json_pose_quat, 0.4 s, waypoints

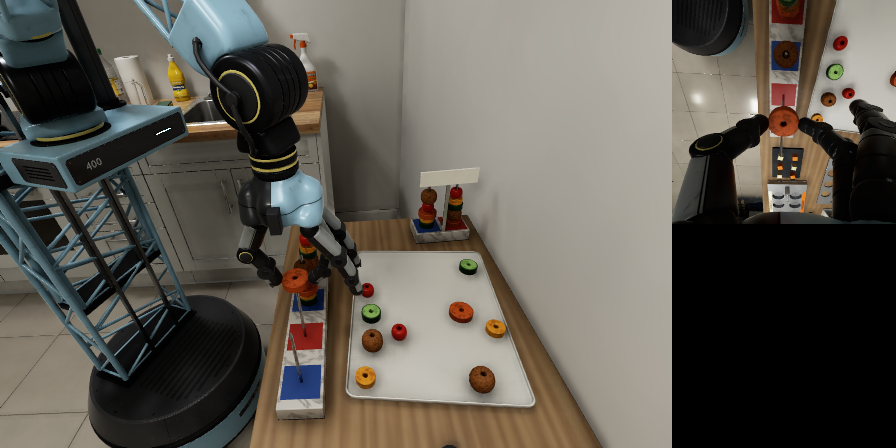R 693 -162 183, -1 0 -100, 94 35 -1, 39, tips 0 -33 176, 30 94 177, 0 29 178, -30 94 177. Camera 922 -511 546, -33 76 -56, 93 35 -7
{"arm": {"position": [0.693, -0.162, 0.183], "rotation": [0.004, -0.571, -0.821, 0.001], "gripper": 0.039, "thumb": [0.000, -0.033, 0.176], "index": [0.030, 0.094, 0.177], "middle": [0.000, 0.029, 0.178], "ring": [-0.030, 0.094, 0.177]}}

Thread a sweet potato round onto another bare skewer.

{"arm": {"position": [0.692, -0.163, 0.132], "gripper": 0.024, "thumb": [0.000, -0.025, 0.174], "middle": [0.000, 0.017, 0.175]}}
